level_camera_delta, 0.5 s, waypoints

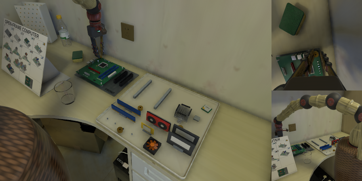R -231 544 934, -2 100 -3, 70 3 71, 27. Base. Camera 1379, 0 68 73, 100 0 0

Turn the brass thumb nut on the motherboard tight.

R500515499501500499492 B500500500
